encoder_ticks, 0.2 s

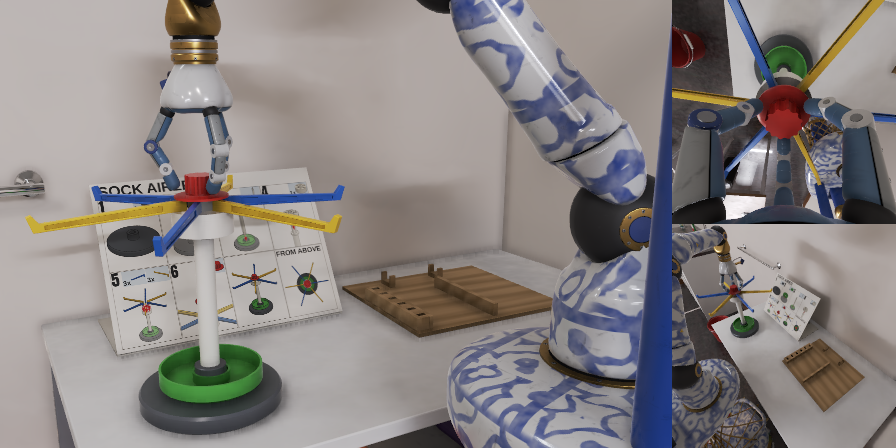R joints -47 31 -26 68 13 84 150, 506 270 1077, 1 0 -100, -60 -80 0, 54, tips 0 -35 146, 30 17 146, -30 17 146. Torso joints 491. Base. Camera -266 741 1217, 72 -66 -22, -68 -73 -1
1514,2397,1754,2816,2191,3007,3753,54,0,-35,146,30,17,146,-30,17,146,491,0,0,2048

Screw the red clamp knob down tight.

1551,2390,1817,2812,2156,3008,3457,54,0,-36,146,30,17,146,-31,17,146,491,0,0,2048
